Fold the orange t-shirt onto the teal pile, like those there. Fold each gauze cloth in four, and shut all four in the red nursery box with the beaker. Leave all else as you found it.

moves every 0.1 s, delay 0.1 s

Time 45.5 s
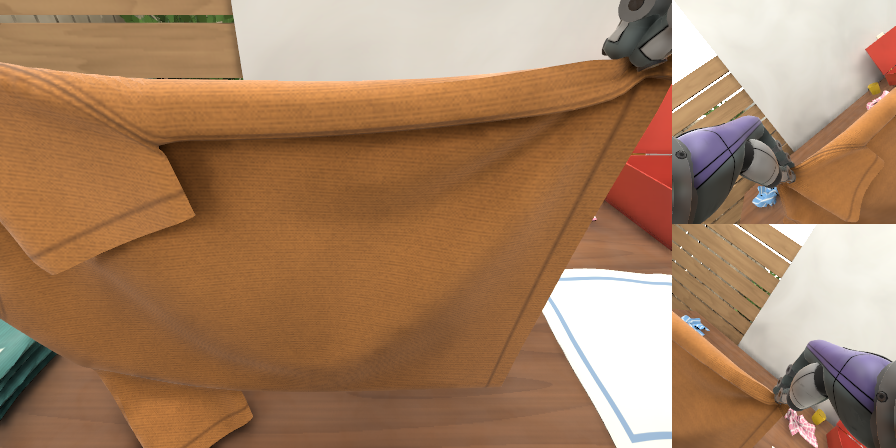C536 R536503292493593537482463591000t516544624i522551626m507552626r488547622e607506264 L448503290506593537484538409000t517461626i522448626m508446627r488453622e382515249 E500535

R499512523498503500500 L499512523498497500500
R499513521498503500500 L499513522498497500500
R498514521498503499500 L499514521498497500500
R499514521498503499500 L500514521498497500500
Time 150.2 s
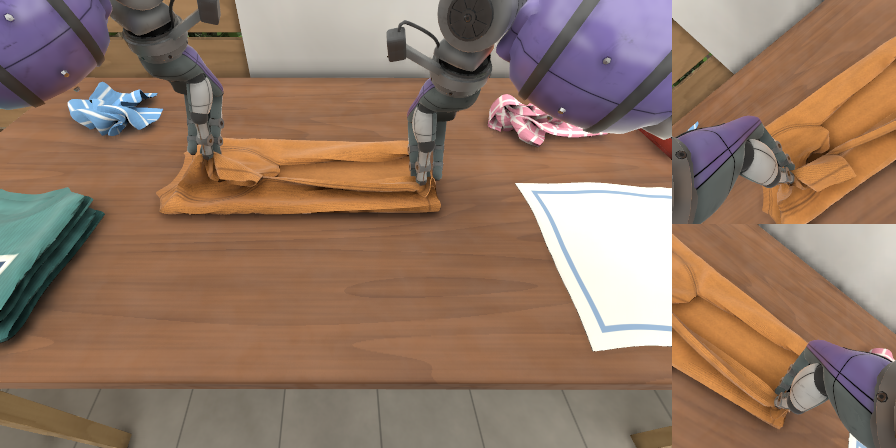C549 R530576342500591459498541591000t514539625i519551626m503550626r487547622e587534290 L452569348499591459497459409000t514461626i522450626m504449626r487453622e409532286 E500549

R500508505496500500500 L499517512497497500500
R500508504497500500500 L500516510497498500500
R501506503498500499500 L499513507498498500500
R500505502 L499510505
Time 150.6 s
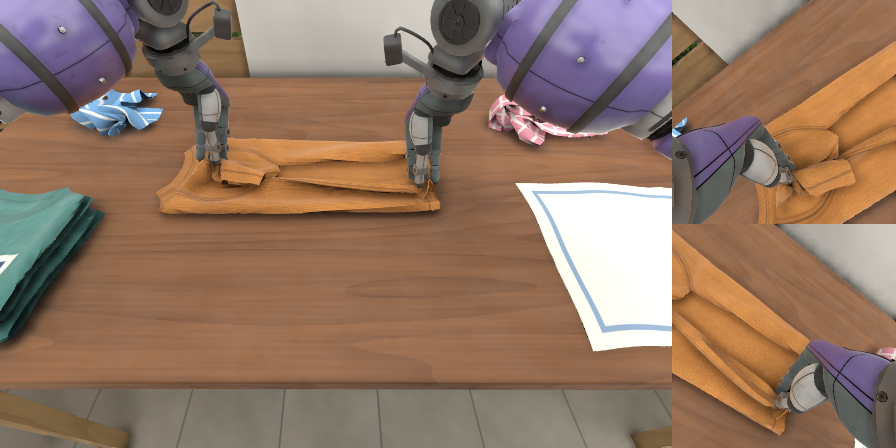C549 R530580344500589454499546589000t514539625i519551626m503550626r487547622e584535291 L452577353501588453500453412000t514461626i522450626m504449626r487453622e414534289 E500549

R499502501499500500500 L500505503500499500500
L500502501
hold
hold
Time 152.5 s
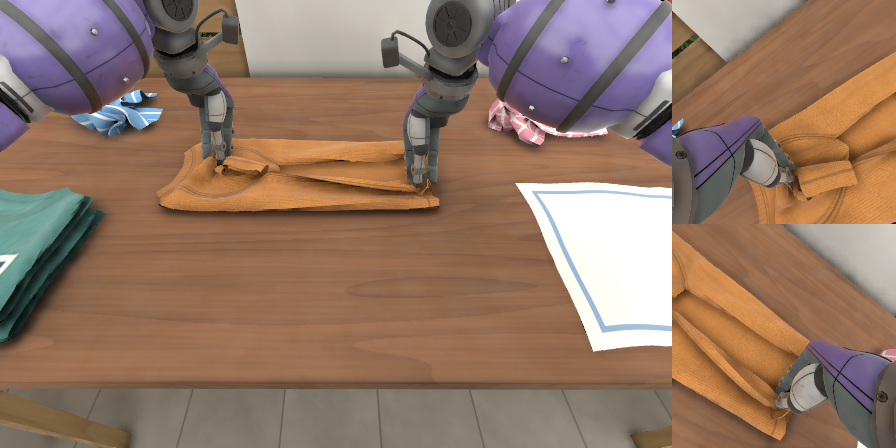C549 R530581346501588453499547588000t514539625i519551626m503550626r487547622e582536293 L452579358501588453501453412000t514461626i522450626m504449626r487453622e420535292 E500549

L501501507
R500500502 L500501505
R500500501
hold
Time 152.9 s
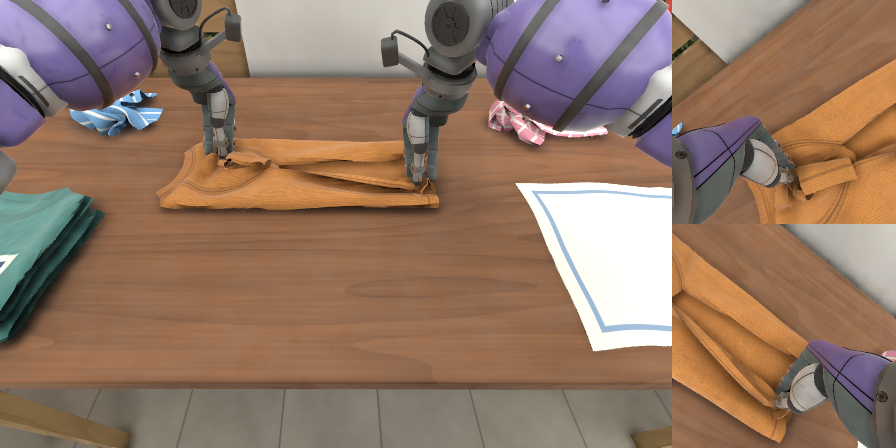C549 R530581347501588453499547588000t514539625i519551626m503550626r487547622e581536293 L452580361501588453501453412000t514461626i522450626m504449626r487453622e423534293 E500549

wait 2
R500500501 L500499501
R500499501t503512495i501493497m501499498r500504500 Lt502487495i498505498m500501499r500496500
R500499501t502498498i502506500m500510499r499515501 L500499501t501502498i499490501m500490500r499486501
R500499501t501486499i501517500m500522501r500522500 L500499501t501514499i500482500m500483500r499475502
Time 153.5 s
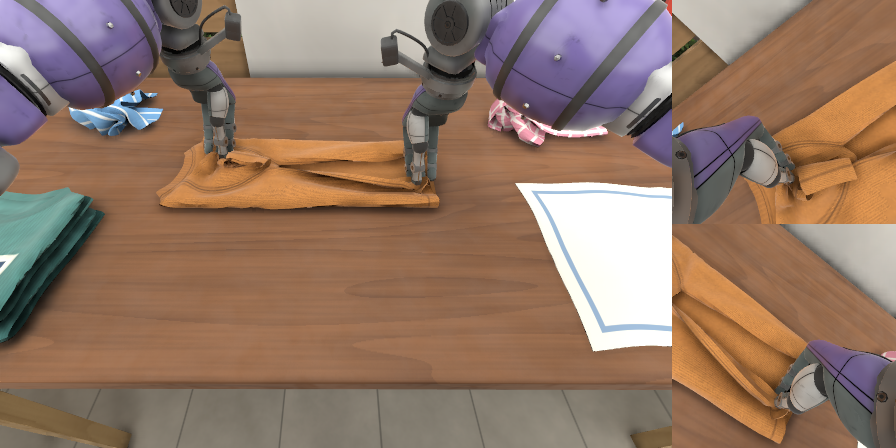C549 R530581347501588453499547588000t514539625i520552626m503550626r487548622e581536293 L452580361501588453501453412000t514461626i522450626m504449626r487452622e423534293 E500549

R500499502t501482500i500519500m500517500r500517500 L500498502t502517499i500479500m500486499r500483500
R500498502i500516500m500513500r501509499 Li500483499m500488500r501492498
Rt500493500i500507499r501506500 L500499501t500507500i499492499r501496498
R500499501i500502500 L500499501
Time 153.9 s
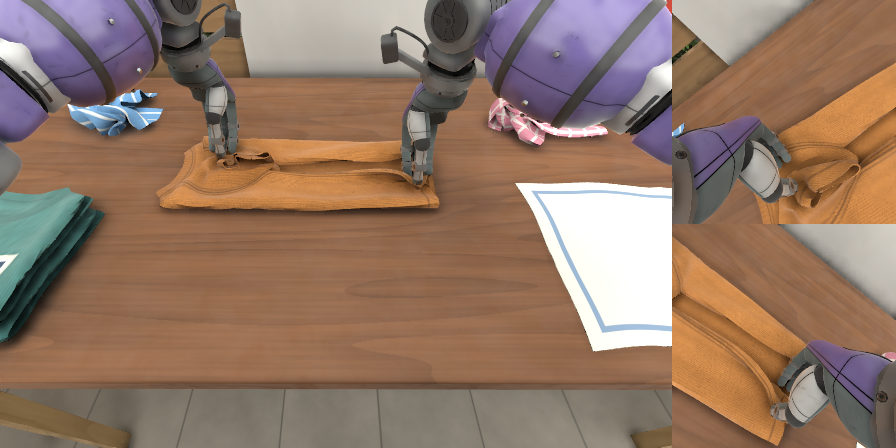C549 R530581348501588453499547588027t515526624i521568626m504568626r487567622e580535293 L452579362501588453501453412025t515474624i522433626m504434625r487432623e424534294 E500549

R500499502r500503500 L500498501
R500498502 L501498501
L501499501
R500499501 L500499501
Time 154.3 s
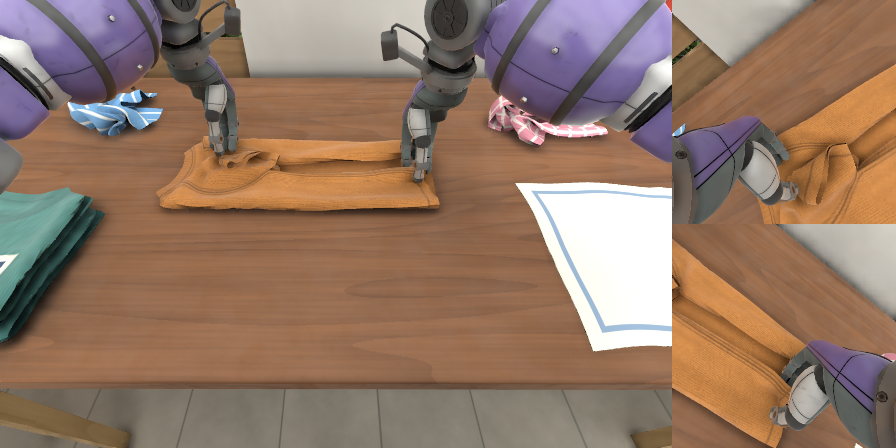C549 R530580348501588453499547588034t515522624i521572626m504572625r488572622e580535293 L452578362501588453501453412034t515478624i521428626m504429625r488428621e424533294 E500549

hold
hold
hold
R500497502501500500500 L500497502
R501494505502500500500 L500493504501500500500
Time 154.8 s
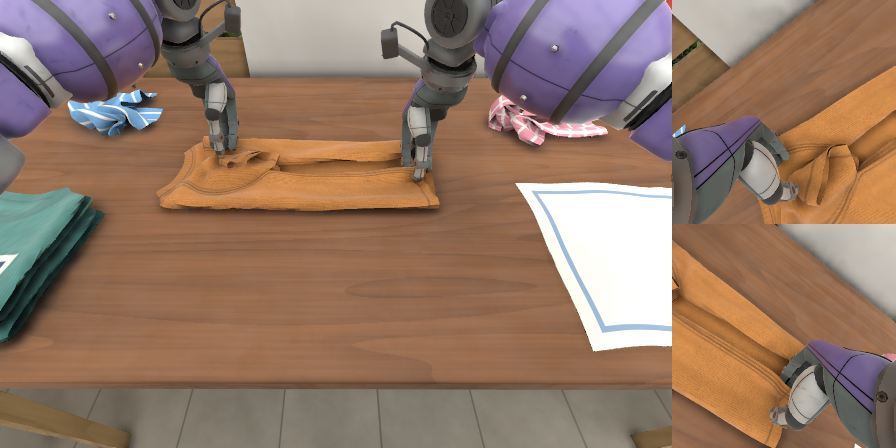C549 R530580349501588453499547588035t515522624i521572626m504572625r487572622e580535294 L452578362501588453501453412034t515478624i521428626m504429625r488428621e425533294 E500549

R501489507503500500500 L500488505503500500500
R500486508505500500500 L499484505505500500500e494490498
R498484506506500500500 L497483504507501500500
R497483502507500500500 L496484501507501500500
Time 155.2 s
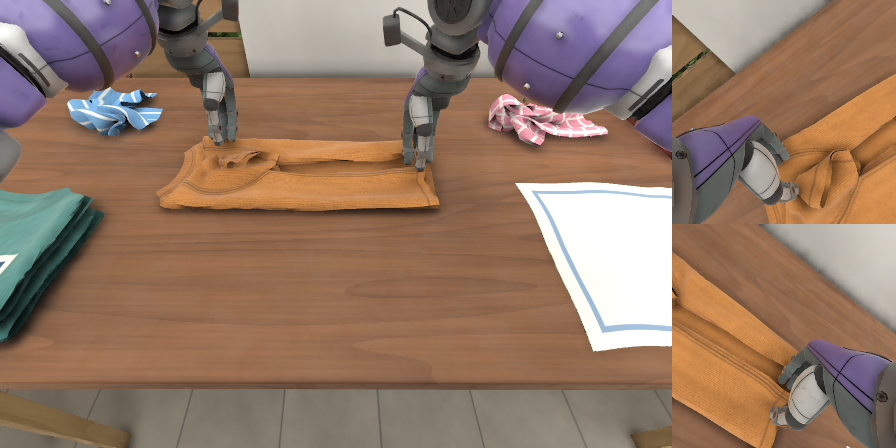C549 R530576351501590457499543590035t515522624i521572626m504572625r487572622e579533294 L451574364501590456501456410034t515478624i521428626m504429625r488428621e425530294 E500549

R496483500509500500500 L497485499508503500500
R495484498510500500500 L497486498510506499500
R493483496511500500500 L496486497511508499500
R492483495511500500500 L495487496511509499500
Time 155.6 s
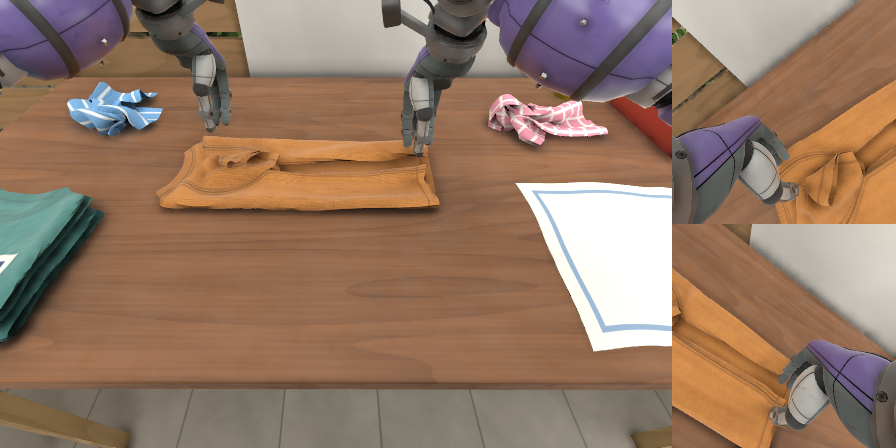C549 R529569352500595468499532595035t515522624i521572626m504572625r487572622e582530293 L450567365500595468497468405034t515478624i521428626m504429625r488428621e418529291 E500549

R494486495509500500500 L496489496510509499500
R495491495507500500500 L496493496507507499500
R498495497
L499499499501501500500
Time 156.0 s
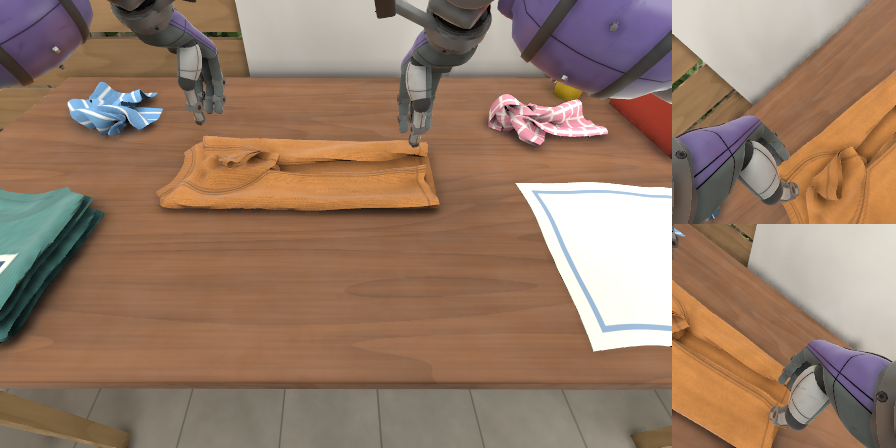C549 R526564351500598480499520598035t515522624i521572626m504572625r487572622e585529291 L448563364497598481486480403034t515478624i521428626m504429625r488428621e409530286 E500549

hold
hold
hold
R499501499 L500501498 B501500500
R499501497 L500501496 B503500500
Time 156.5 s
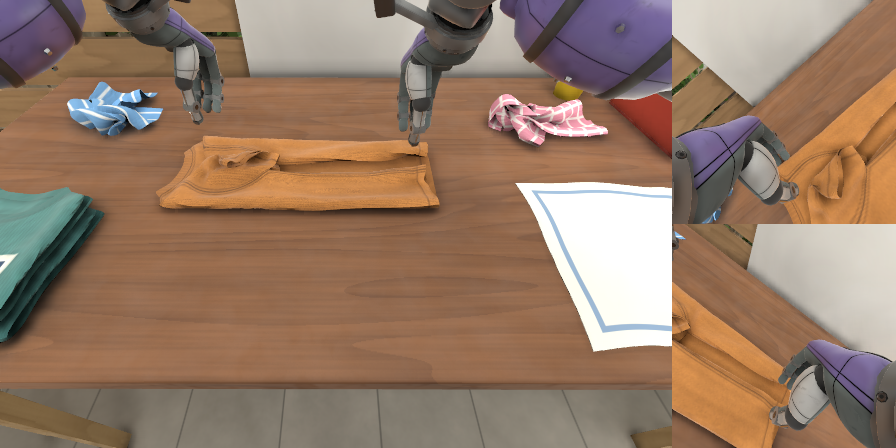C549 R526563350500598482499518598035t515522624i521572626m504572625r487572622e586529291 L448563363497598483484482403034t515478624i521428626m504429625r488428621e409530286 E500549

R499500495 L499500495 B505499500
R499500493 L499500493 B508499500
R499500490 L499500491 B510499500
R498500489 L498500489 B512499499
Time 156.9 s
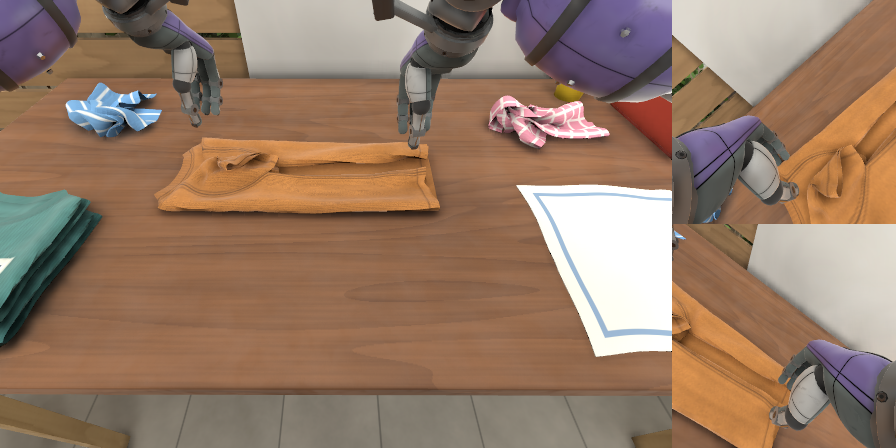C549 R525563348500598482499518598035t515522624i521572626m504572625r487572622e586529291 L448563361497598483484482403034t515478624i521428626m504429625r488428621e407530285 E500549

R498500487 L497500487 B513498499
R498500486 L498500486 B514498500
R498500485 L498500485 B515498500
R497500485 L498500484 B516498500
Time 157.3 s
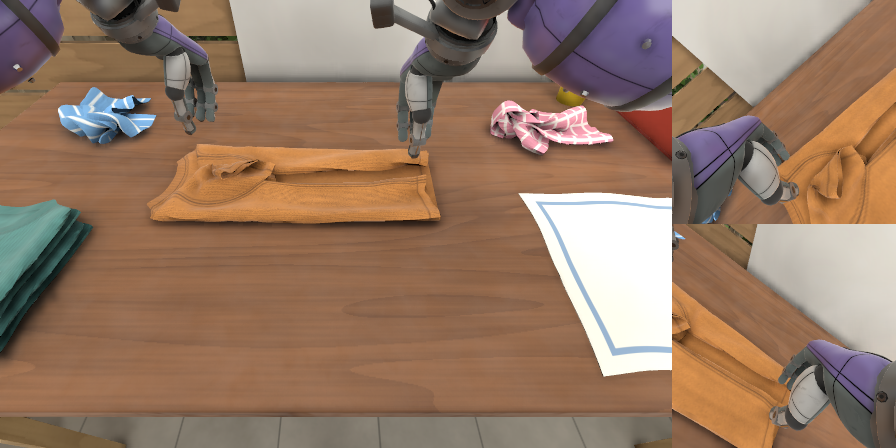C549 R525563344500598482499518598034t515522624i521572626m504572625r487572622e588529290 L447563357497598483484482403034t515478624i521428626m504429625r488428621e403531282 E500549

R498500484 L497501484 B516498499
R498500484 L498500484 B516498500
R498500484 L498499484e489497490 B516498500
R497500485 L497500485 B516498500
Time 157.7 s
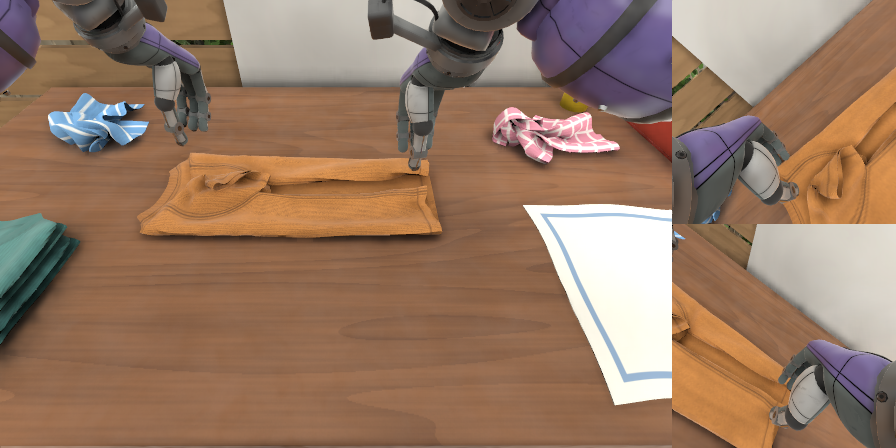C549 R524563337500598482499518598034t515522624i521572626m504572625r487572622e590529289 L446563350497598483484482403034t515478624i521428626m504429625r488428621e399532278 E500549

R498500487 L498500487 B514498499
R498500488 L498500487 B513498499
R499500489 L499500488 B511498500
R499500491e503497498 L498500491 B509499500
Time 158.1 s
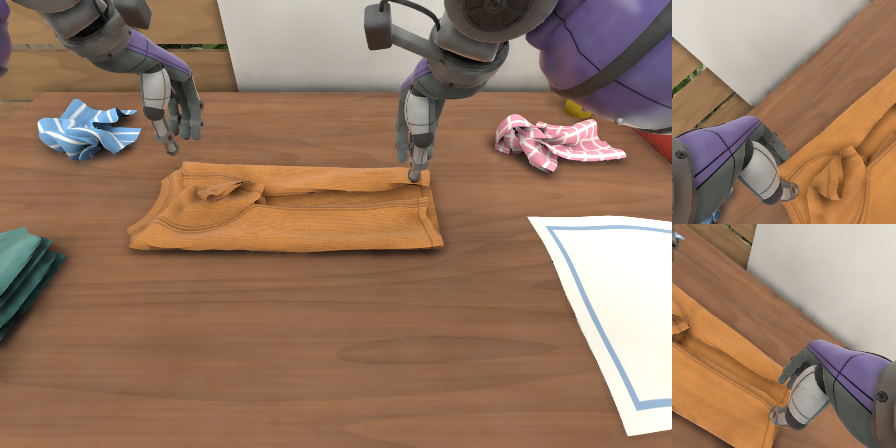C549 R523563331500598482499518598034t515522624i521572626m504572625r487572622e592529288 L445563344497598483484482403034t515478624i521428626m504429625r488428621e395531274 E500549

R499500493 L499500493 B507499500
R499499494 L499500495 B505499500
L499500497 B503500500
R500500499
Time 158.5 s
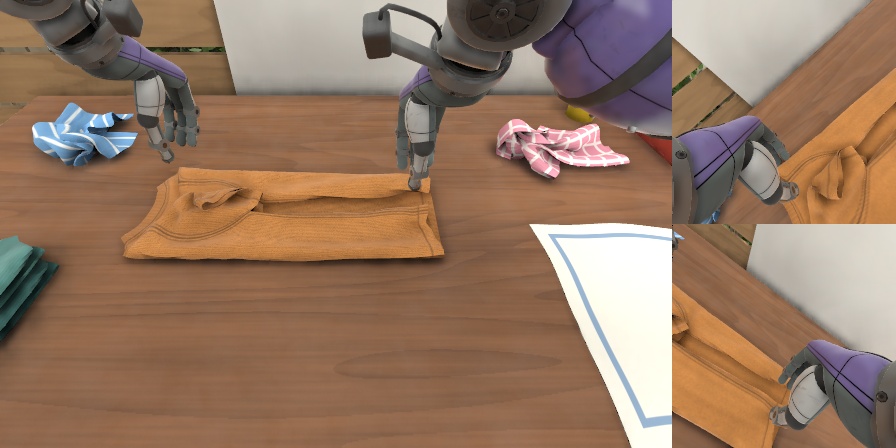C549 R523563327500598482499518598034t515522624i521572626m504572625r487572622e593529287 L445563340497598483484482403034t515478624i521428626m504429625r488428621e393531272 E500549

hold
hold
L501500500
hold
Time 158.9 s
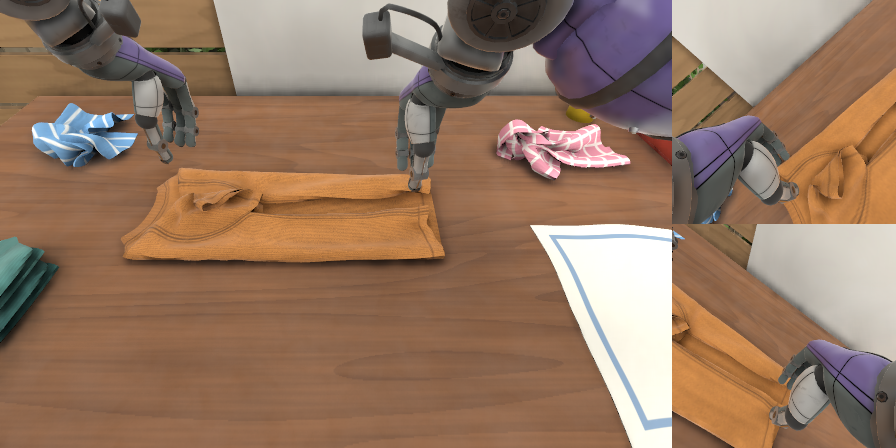C549 R523563327500598482499518598034t515522624i521572626m504572625r487572622e593529287 L445563340497598482484482403034t515478624i521428626m504429625r488428621e393531272 E500549

hold
R493500498501497500500 L499500500501502500500
R484500496501494500500 L499500501501505500500
R472500493502490500500 L498500502502509499500
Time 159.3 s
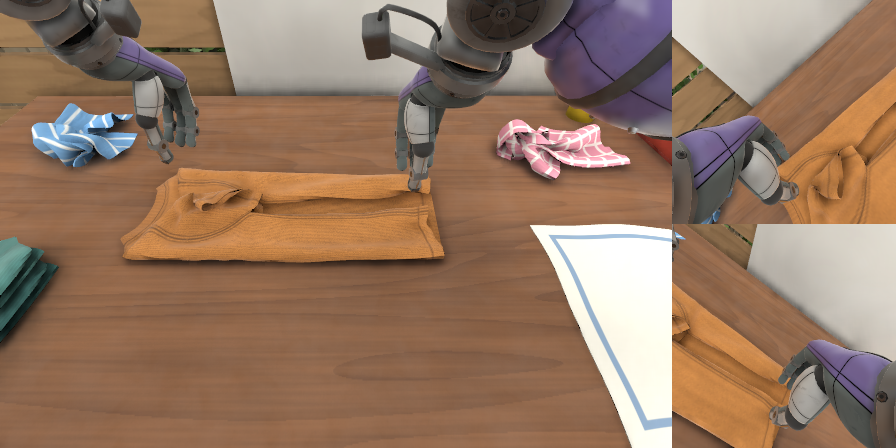C549 R522563327500598482498518598034t515522624i521572626m504572625r487572622e592529287 L445563340497598483484482403034t515478624i521428626m504429625r488428621e393531271 E500549

R464500492503487501500 L497501503502512498500
R460501491503486501500 L496502502502513499500
R460501492502486501500 L496502502503513499500
R461501492502487501500 L496502503503513499500
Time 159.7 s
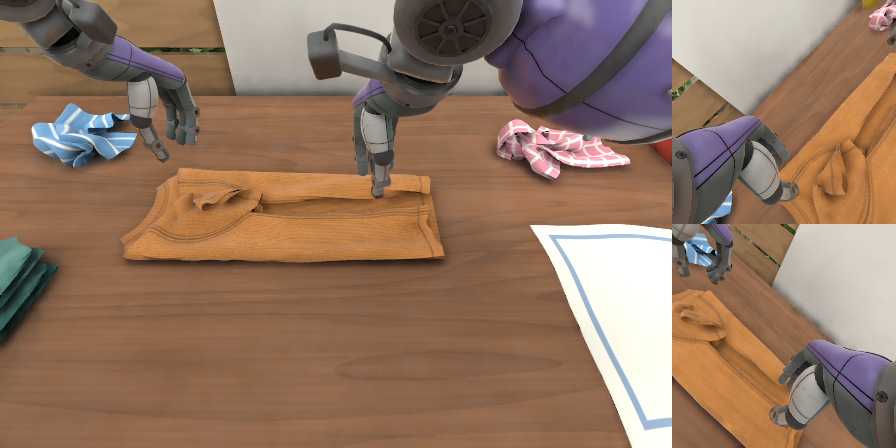C549 R508563324503599486481514597034t515522624i521572626m504572625r487572622e584529292 L444563341496599486468485406034t515478624i521428626m504429625r488428621e391532270 E500549

R462502492503487501500 L496502503502513498500
R463502493503487501500 L496503503502514498500
R463502494502487501500 L496503502502514499500
R462502494502487501500 L496503502502514499500
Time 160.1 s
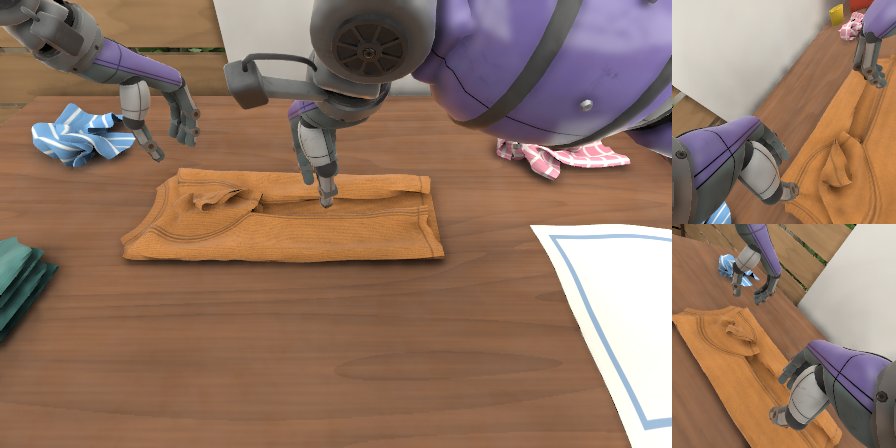C549 R492564321504599490462510592034t515522624i521572626m504572625r487572622e574530296 L442564342496599491450490414034t515478624i521428626m504429625r488428621e390534268 E500549

R463502494502488501500 L497503502502514499500
R464502495502488502500 L496504503502513499500
R465503495502488502500 L496504503502514499500
R465503495502488502500 L496504503502514499500
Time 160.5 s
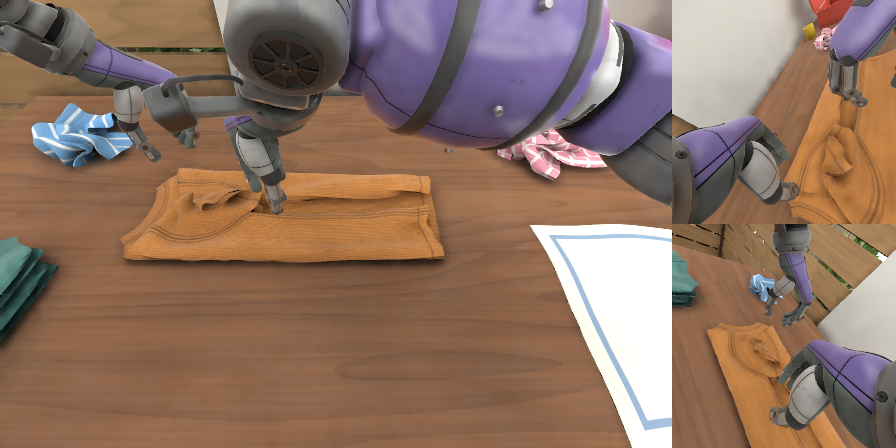C549 R477564318504600494446508584034t515522624i521572626m504572625r487572622e563530299 L441565343495600494434493425034t515478624i521428626m504429625r488428621e390535268 E500549

R465503496502489501500 L496504502501514499500
R462505497502488501500 L496505502501516499500
R461507498501488502500 L495506503501517498500e504501505
R460508498501488502500 L495508504501518498500
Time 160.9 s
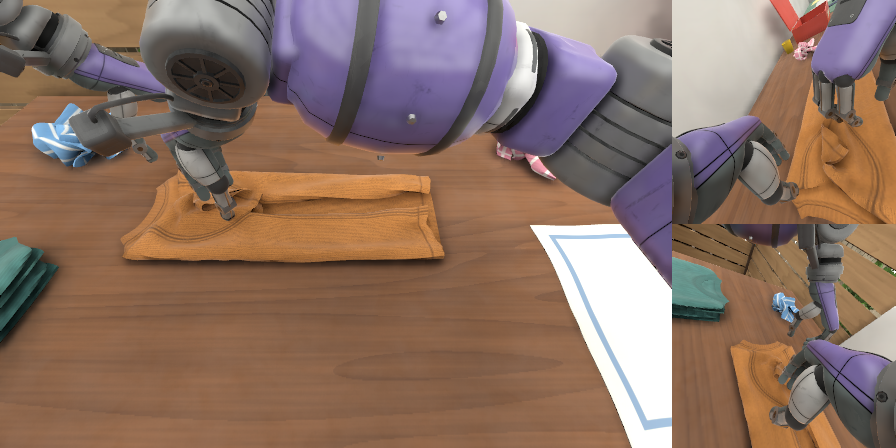C549 R464566317504600497434505575034t515522624i521572626m504572625r487572622e551531300 L439567344496600497421495439034t515478624i521428626m504429625r488428621e391537269 E500549

R459509498501488502500 L495508504501519498500
R461511498502488502500 L495509503501518499500
R464512498501489502500e474495497 L495510503501517499500
R470512499501491502500e479489497 L496510502500514499500
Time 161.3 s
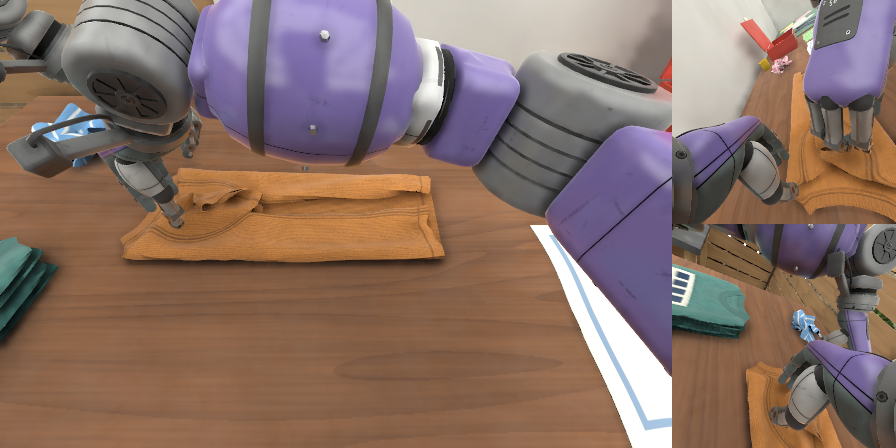C549 R445570315502600499420502561034t515522624i521572626m504572625r487572622e538533299 L437570346499600499407499464034t515478624i521428626m504429625r488428621e394538272 E500549

R477511500501494501500e483489497 L497510501500511499500
R485511500501496501500e489497498 L498510501500507500500
R492510500 L499510501
R496510500 L500509501500501500500
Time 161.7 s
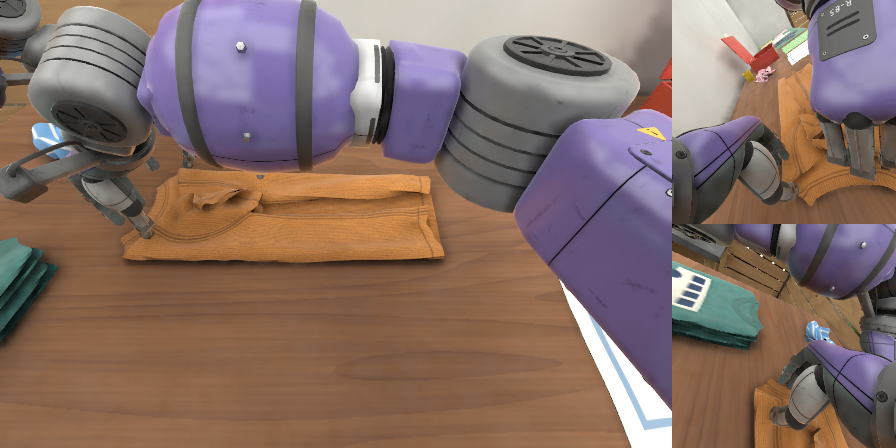C549 R434575315501600500415501552034t515522624i521572626m504572625r487572622e530529298 L435575346500600500402500480034t515478624i521428626m504429625r488428621e397540275 E500549

R498510500 L501509500
R499510500 L500510500
R499510500 L500510500
R499510500 L500510500
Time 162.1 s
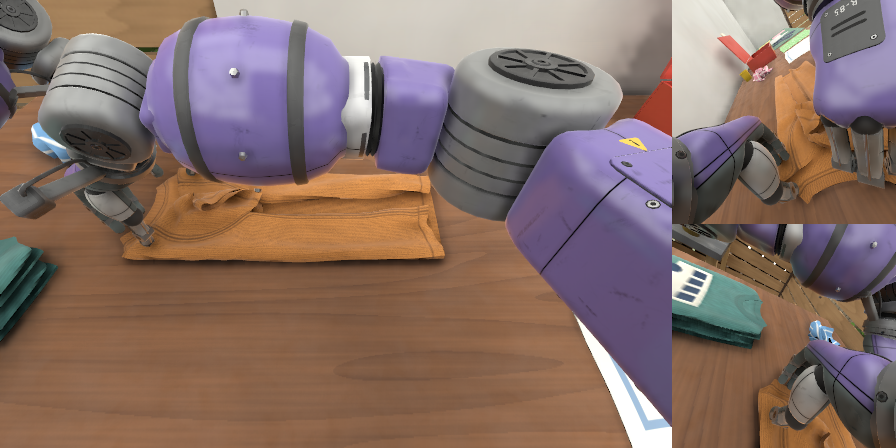C549 R433579315500600500414500552034t515522624i521572626m504572625r487572622e530531298 L435579347500600500402500481034t515478624i521428626m504429625r488428621e397541275 E500549

R499509500 L500510500
R500508500 L500509500
R500506500 L500506500
hold
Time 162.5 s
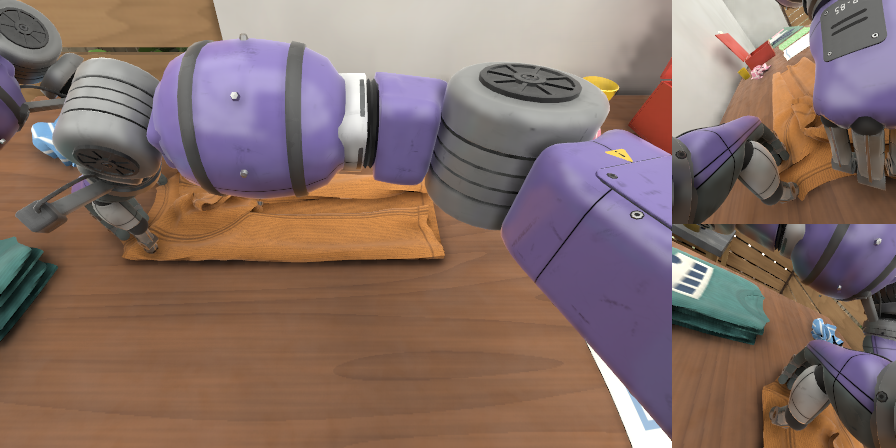C549 R433582315500600500414500552035t515522624i521572626m504572625r487572622e529533298 L435583347500600500402500481034t515478624i521429626m504429625r488428621e398543275 E500549

Lm500499500
Rt501500501 Li501500500
hold
Rt501502501i500496500m500497500r500497500 Lt500497500i500503500m500502501r500503500
Rt500505500i500494500m500495500r500495500 Lt500495500i500505500m500504501r500505500
Rt500506500i500494500r500495500 Lt500495500
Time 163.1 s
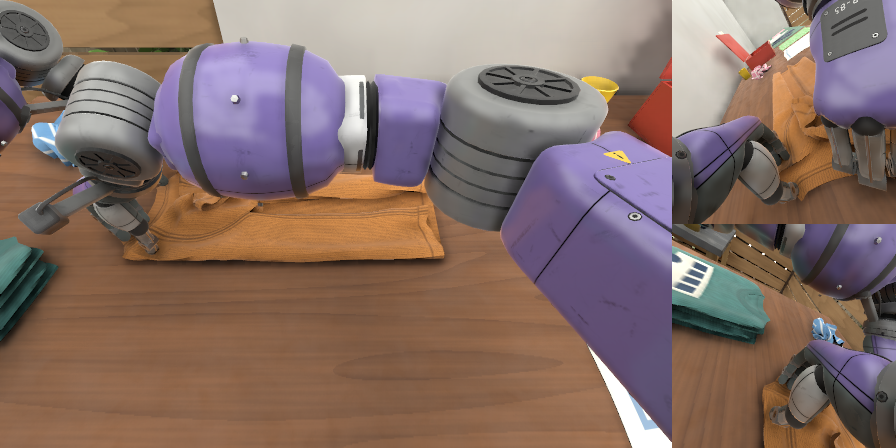C549 R433583315500600500414500552034t515522625i521571626m504571625r487572622e529534298 L436583347501600500402501481033t515478624i521429625m504430625r488429621e397543275 E500549

Rt500506500i500494500m500495500r500495500 Lt500495500i500505500m500505500r500505500
Rt500506500i500494500m500495500r500495500 Lt500495500i500505500m500505500r500505500
Rt501506500i500494500m500495500r500495500 Li500505500m500505500r500505500
Rt501507500i500493500m500495500r500495500 Lt500496500i500506500m500505500r500505500
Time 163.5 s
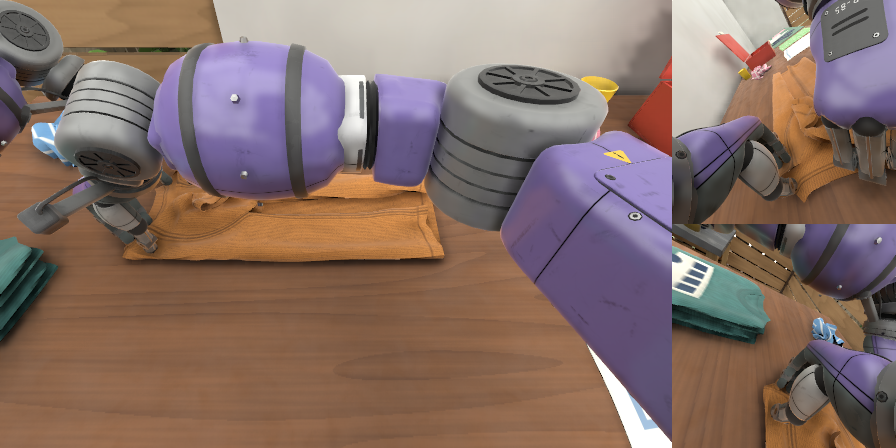C549 R433583315500600500414500552023t514526625i521563626m504565625r487565622e529534298 L436583347501600500402501481021t515471624i521434626m504435625r488435621e397543275 E500549

Rt501507500i500493500m500495500r500495500 Lt500496500i500506500m500505500r500505500
Rt501508499i500493499m500495500r500495500 Lt500496500i500506500m500505500r500505500
Rt500509499i500493499m500494500r500495500 Lt499495500i500506500m500505500r500505500
Rt500508499i500493499m500494500r500495500 Lt499495500i500507500m500505500r500505500
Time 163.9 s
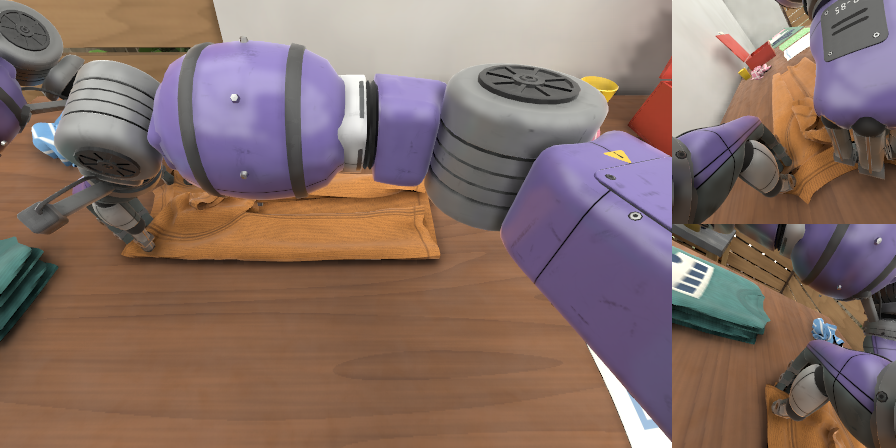C549 R433582315500600500414500552011t515531625i521555626m504559626r487559622e529534298 L436583347501600500402501481011t516467625i521440626m504441625r488441622e397543275 E500549

Rt500507500m500494500r500494500 Lt500495500i500507499m500505500r500505500
Rt501507500i500494499m500494500r500494500 Lt500494500i500508499m500505500r500505500
Rt501502499m500494499r500494500 Lt500494500i500508499m500505500r500505500
Rt501508498i499497499m501497499r500495500 Lt500493500m500505500r500505500
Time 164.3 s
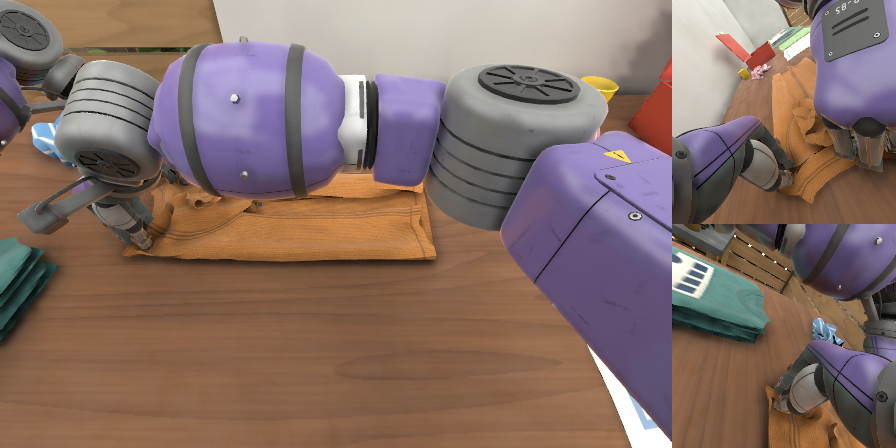C549 R433582315500600500414500552001t514536626i521551626m503553626r487552622e529534298 L436583347501600500402501481001t515462625i521447626m504447625r487447622e397543275 E500549

Rt502516495i499493497m501496497 Lt500491499i500504499m500506500r500504500
Rt502523493i499490496m501495497 Lt501490496i499506498m500502498
Rt503525492i499489496m500494497 Lt502482493i498510496m500504497
Lt503474491i498515494m500508496
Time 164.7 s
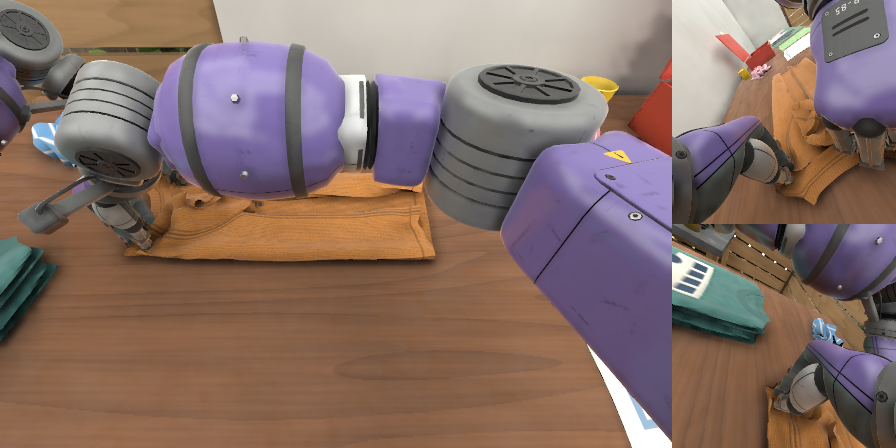C549 R433582315500600500414500552000t514536626i522549625m504551626r487548622e529534298 L436582347500600500402500481000t514462626i522449626m504450626r487452622e397543275 E500549

Rt503524491
Ri497488495m501493497 Lt503475492
Rt503524491 Li496513495
Lt503475491m502508497
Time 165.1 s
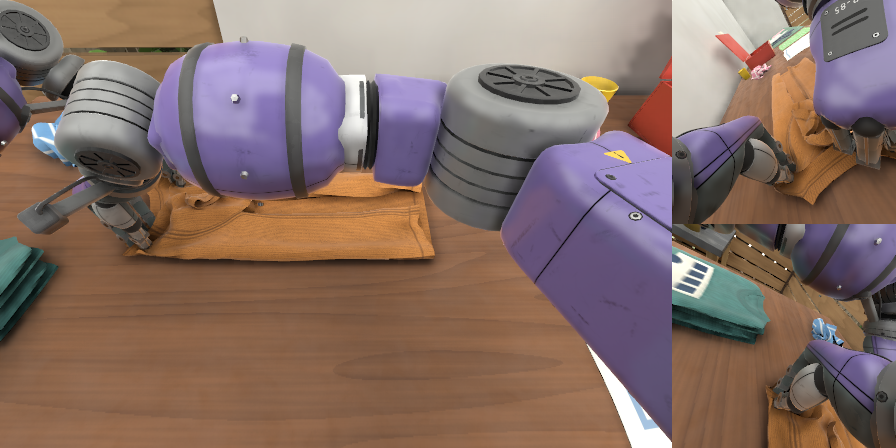C549 R433582315500600500414500552000t514537626i522550625m503551626r487547622e529534298 L436583347500600500402500481000t514460626i524451625m503450626r487453622e397543275 E500549

hold
hold
hold
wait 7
R501499501 L499499500
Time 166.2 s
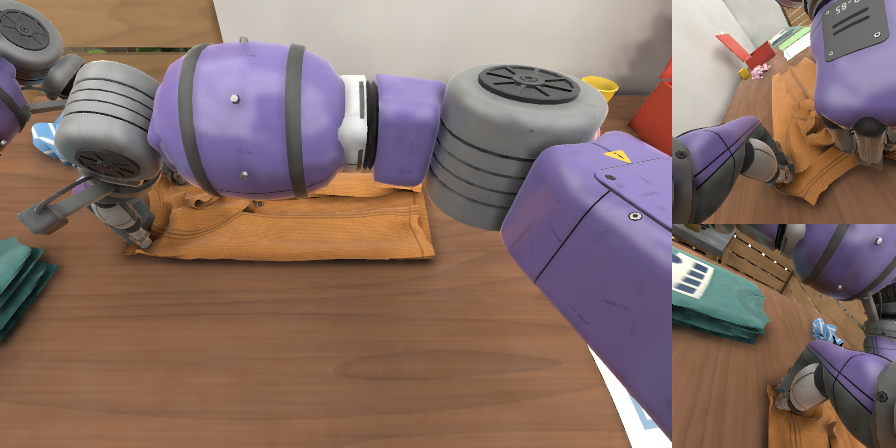C549 R433582315500600500414500552000t513537626i519550625m503551626r487547622e529534298 L436582347500600500402500481000t513460626i522450626m504450626r487453622e397543275 E500549

R502494501500500501500 L500494500500500501500
R503486501 L502486500500500502500
R505480500500500502500 L505480500500500502500
R506477500500500502500 L507477500500500502500e502487505
